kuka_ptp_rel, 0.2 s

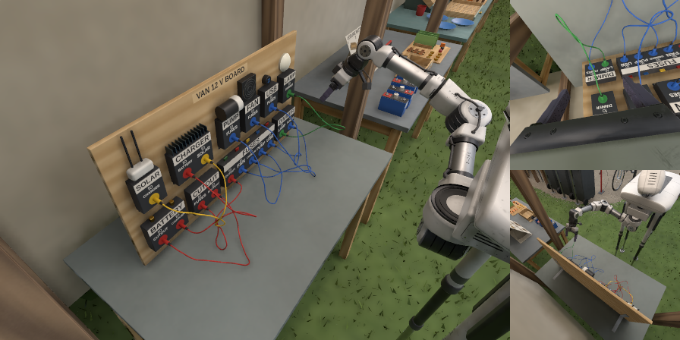R joints 85 109 -76 78 108 -78 -2, 754 -377 342, 49 0 -87, -1 100 -1, 98. Torso joints 666. Base. Camera 328 646 946, 45 -58 -68, -80 -60 -1

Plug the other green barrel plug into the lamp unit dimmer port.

PTP_REL {A1 1.69, A2 -0.26, A3 0.30, A4 2.00, A5 0.15, A6 0.36, A7 0.43}
GRIP(110.0)
